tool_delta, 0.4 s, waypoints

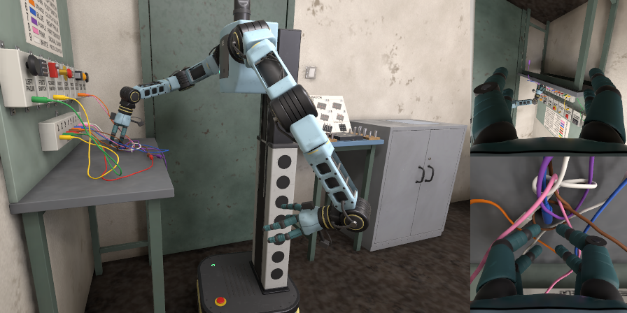R -536 236 1202, -32 94 -11, 34 1 -94, 21, tips 19 -19 131, 19 18 131, -19 18 131, -19 -18 131. L 140 378 732, -76 39 52, -52 12 -85, 112, tips 19 66 131, 19 -66 131, -19 -66 131, -19 66 131. Base. Camera 1101, 1 24 97, 100 -2 0

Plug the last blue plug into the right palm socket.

R514499512500499500499t500501500i500501500m500501501r500500500 L500500500500500500500t500500500r500500500 B500500500
